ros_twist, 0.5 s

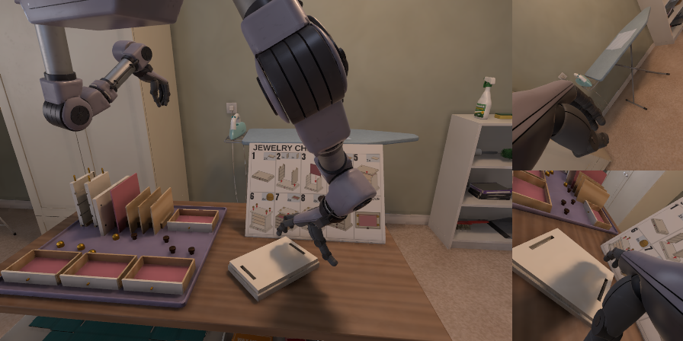R 147 -382 882, -1 0 -100, 45 89 0, 96, tips 15 -38 107, 29 132 105, 5 133 106, -19 133 101, -45 125 81. L 447 301 1190, 10 6 -99, -99 8 -10, 12, tips 15 -34 124, 22 -60 125, 5 -60 125, -12 -61 122, -31 -61 109. Base. Camera -463 -528 1329, 85 39 -35, 41 -91 -2

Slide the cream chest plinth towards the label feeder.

right_twist: {linear: {x: -0.021, y: 0.044, z: 0.011}, angular: {x: 0.00, y: 0.00, z: -0.02}}
right_gripper: {position: 0.096}
right_thumb: {thumb_x: 0.000, thumb_y: 0.000, thumb_z: 0.000}
right_index: {index_x: 0.000, index_y: 0.000, index_z: 0.000}
right_middle: {middle_x: 0.000, middle_y: 0.000, middle_z: 0.000}
right_ring: {ring_x: 0.000, ring_y: 0.000, ring_z: 0.000}
right_little: {little_x: 0.000, little_y: 0.000, little_z: 0.000}
left_twist: {linear: {x: 0.000, y: 0.000, z: 0.000}, angular: {x: 0.00, y: 0.00, z: 0.00}}
left_gripper: {position: 0.011}
left_thumb: {thumb_x: 0.000, thumb_y: 0.000, thumb_z: 0.000}
left_index: {index_x: 0.000, index_y: 0.000, index_z: 0.000}
left_middle: {middle_x: 0.000, middle_y: 0.000, middle_z: 0.000}
left_ring: {ring_x: 0.000, ring_y: 0.000, ring_z: 0.000}
left_little: {little_x: 0.000, little_y: 0.000, little_z: 0.000}
cmd_vel: {linear: {x: 0.000, y: 0.000}, angular: {z: -0.002}}
